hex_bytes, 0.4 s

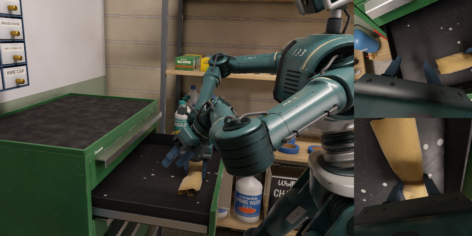R 82 487 1007, 0 100 0, 98 0 -21, 52. L 2 360 813, -57 81 14, 62 31 73, 58. Base. Camera 1265, 1 26 96, 100 -3 0

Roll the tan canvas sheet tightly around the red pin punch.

80B80A7F480D8068025BC80080080080080080078B800800800
